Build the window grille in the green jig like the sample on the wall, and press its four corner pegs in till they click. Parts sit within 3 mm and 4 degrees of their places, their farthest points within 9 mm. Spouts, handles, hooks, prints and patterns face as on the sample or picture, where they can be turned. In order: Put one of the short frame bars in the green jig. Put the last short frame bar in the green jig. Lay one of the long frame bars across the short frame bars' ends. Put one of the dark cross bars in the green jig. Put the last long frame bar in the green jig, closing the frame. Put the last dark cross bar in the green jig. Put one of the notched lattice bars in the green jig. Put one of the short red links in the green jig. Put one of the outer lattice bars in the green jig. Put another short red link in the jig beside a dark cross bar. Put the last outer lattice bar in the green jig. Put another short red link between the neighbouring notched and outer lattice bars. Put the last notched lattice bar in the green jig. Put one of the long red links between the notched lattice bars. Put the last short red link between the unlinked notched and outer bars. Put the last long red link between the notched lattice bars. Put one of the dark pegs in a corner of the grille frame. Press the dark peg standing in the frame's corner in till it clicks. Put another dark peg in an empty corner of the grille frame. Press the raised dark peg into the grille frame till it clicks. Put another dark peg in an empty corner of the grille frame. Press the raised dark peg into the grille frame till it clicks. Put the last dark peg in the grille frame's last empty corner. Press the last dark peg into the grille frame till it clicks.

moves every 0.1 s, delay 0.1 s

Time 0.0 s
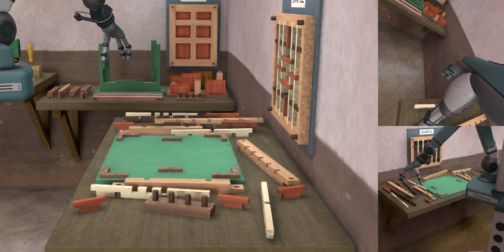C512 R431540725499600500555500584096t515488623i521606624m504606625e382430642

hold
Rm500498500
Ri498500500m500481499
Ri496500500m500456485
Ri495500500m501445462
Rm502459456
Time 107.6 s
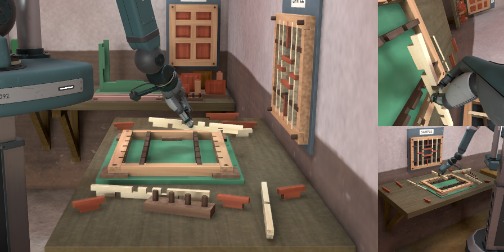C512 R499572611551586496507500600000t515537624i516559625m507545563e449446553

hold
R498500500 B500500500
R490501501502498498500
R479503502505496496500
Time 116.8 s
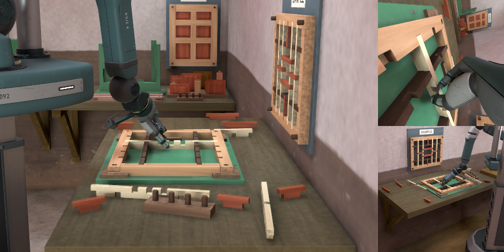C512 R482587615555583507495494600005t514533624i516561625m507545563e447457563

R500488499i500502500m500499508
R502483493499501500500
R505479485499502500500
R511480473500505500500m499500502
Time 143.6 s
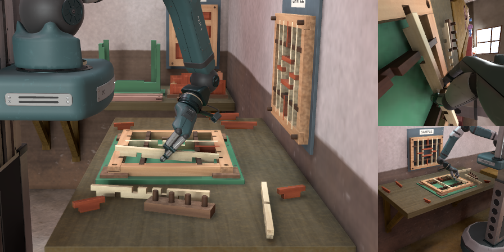C512 R484585574442582495505498400000t515536624i517558625m506545563e483466565

R500502496
R500502501500500500500
R500502504500499500500
R500503503
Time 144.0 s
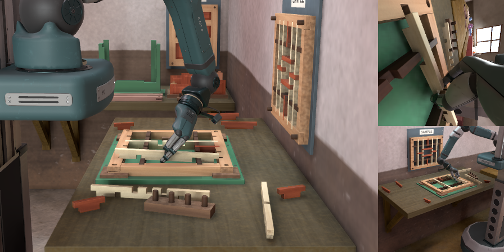C512 R484586573442582496504498400000t515535624i517557625m506545563e483467565

R500503500
R500504499
R501504499
R501504499
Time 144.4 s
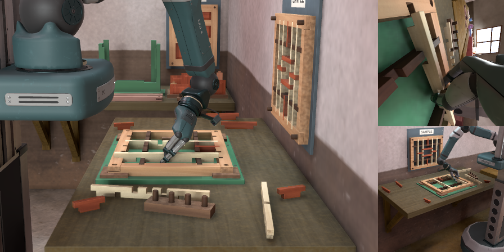C512 R484587573442581495505498400000t515536624i517557625m506545563e483468565

hold
hold
hold
R500495500t502508498i501492497
R499489500t501500500i500499500
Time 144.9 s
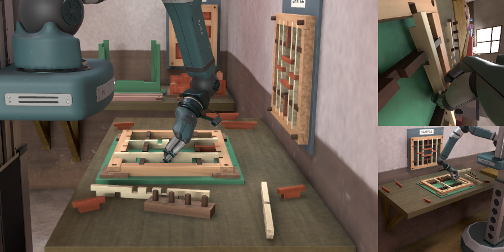C512 R484588573442581495505498400000t514536624i516557625m506545563e483468565

R499488500t500498500i500502500
R499492500t501501500i500498499m500499511
R500496500t501508498i501491497m500499509
Rt502515496i502486495m500500504
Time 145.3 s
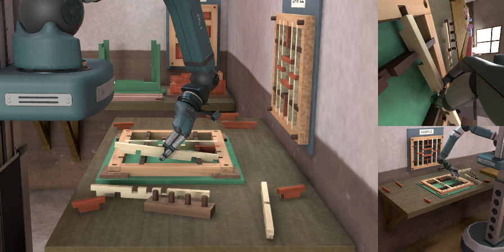C512 R484584573442582495505498400003t515534624i516559625m506544565e482465564

Rt501516495i502485495m500500497
hold
Rm500500497
Ri503485494m500500497
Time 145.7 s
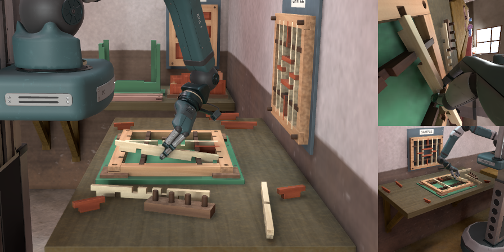C512 R484584573442582495505498400000t515536624i516558625m507544568e482465564

R501502500m500500497
R501503499
R501503497500501500500t502515495m500501497
R500502496
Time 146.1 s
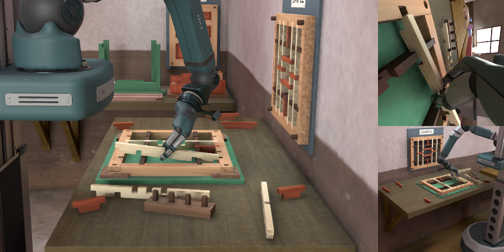C512 R484584573442581495505498400000t515536624i517557625m507544565e483465564

R500501501500500500500
R500501506500499500500
R500502504
R499503497
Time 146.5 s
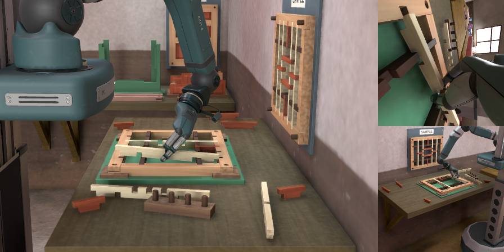C512 R484585574442582495505498400000t515536624i517557625m507545563e483466565

R500503495
R500503496
R500502501
R499502504
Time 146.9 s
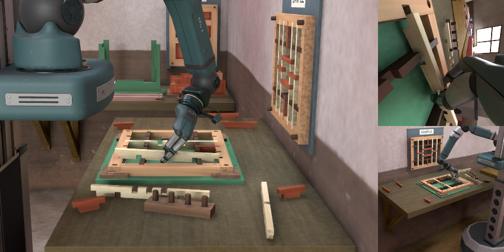C512 R484586573442581496504498400000t515536624i517557625m507545563e483467565

R499502503
R500502500
R501504499501500500500
R501505499
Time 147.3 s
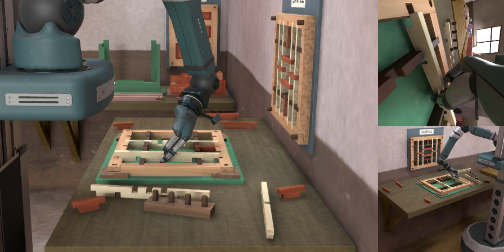C512 R484587574442581495505497400000t515536624i517558625m507545563e483468565

hold
hold
hold
R499495500t502507498i501492498
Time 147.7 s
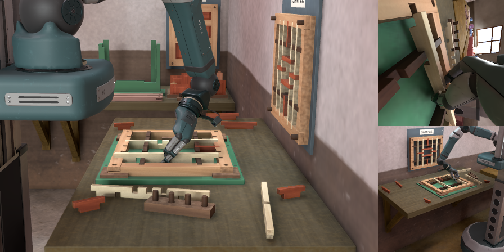C512 R484588573442581496505498400000t514537624i517558625m507545563e483468565

R499489500t501500500i499500500
R499488500t500498500i500502500
R499491500t501502500i500497499m500499511
R500496500t502509497i501490497m500499509
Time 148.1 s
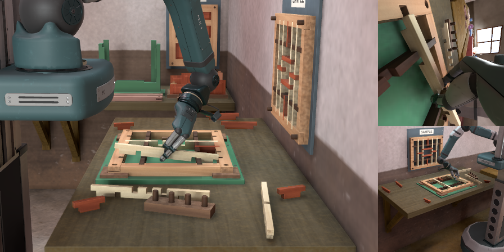C512 R484584573442582496505498400003t514535624i516560626m507545563e482465564

Rt502515495i502485495m500500504
Rt502517494i502484494m500500497
hold
Rm500500497
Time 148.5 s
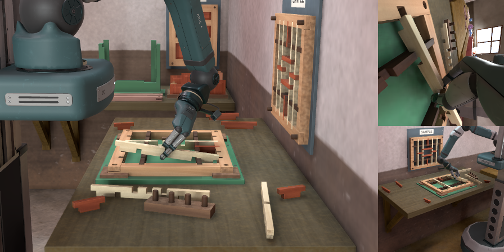C512 R484584573442582496505498400000t515536624i516558625m507544569e482465564

Rm500500497
R500502500m500500497
R500503500
R501503498m500501497
R501501496500501500500
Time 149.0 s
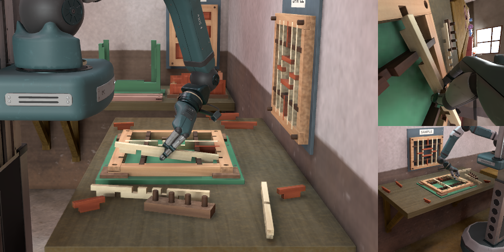C512 R484584573442581496505498400000t515536624i516558625m507544565e482465564

R500501500500500500500
R500502506500499500500
R500503504
R500503497500501500500
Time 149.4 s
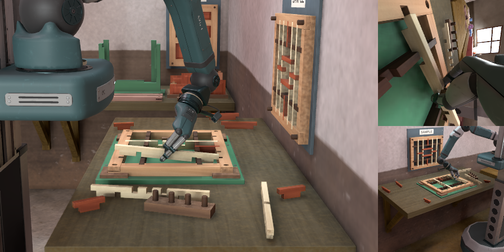C512 R484585574442581495505498400000t514536624i516558625m507545563e483466565

R500502494
hold
R500501501t501516495
R499502504500499500500
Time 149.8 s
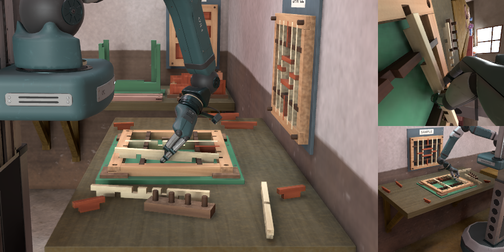C512 R484586573442582496504498400000t514536624i516557625m507545563e483466565

R500502503
R500503500500500500500
R500505499
R500505499
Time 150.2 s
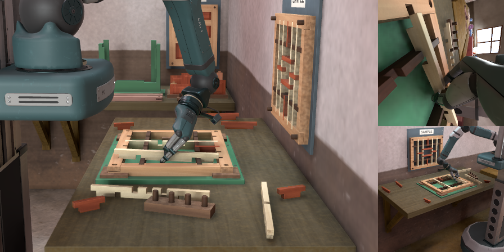C512 R484587574442582495505498400000t514537624i516558625m507545563e483467565

R500503499
hold
hold
hold
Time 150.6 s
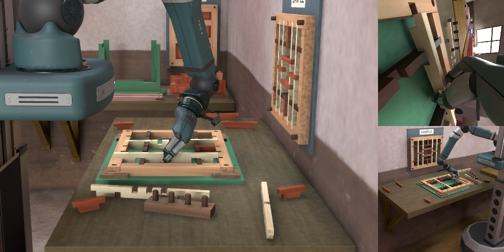C512 R484588573442582495505498400000t513537624i516558625m507545563e483468565

hold
Rt502511496i502488496
R500500500t501504499i501496499
Rt500499500i500501500
R500498500t500497500i499503500
Rt500495500i499505500
R500496500t501492500i499507500m500501503
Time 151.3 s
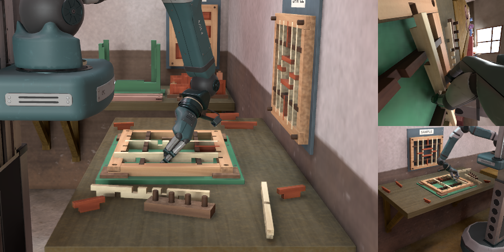C512 R484588573442582496505498400003t513535624i516560626m507545563e483468565

R500494500t502494500i500504500m500499504
R500488500t502497500m499499508
R500482499
R500478499
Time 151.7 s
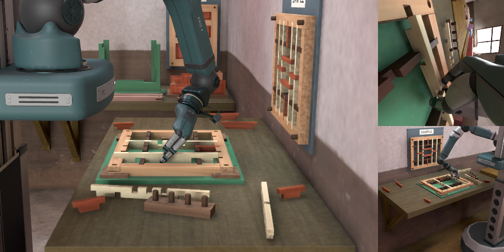C512 R484585574442582496505498400012t514528624i515566626m507544567e483466565

R500479500m500500502
R500487500m500500502
Rm500500502
Rm500500502
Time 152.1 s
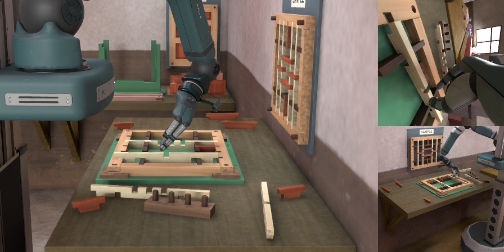C512 R484577573442582496505498400011t515528624i515566626m506543572e481460562

R500500500m500500502
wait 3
R500500499
hold
hold
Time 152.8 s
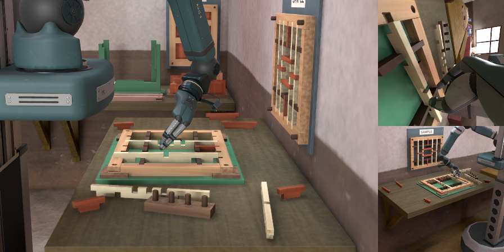C512 R484577573442581496505498400011t515528624i515566626m506543574e481460562

hold
R501500499
R501501499500501500500
R501504499
R501508500
R500512500
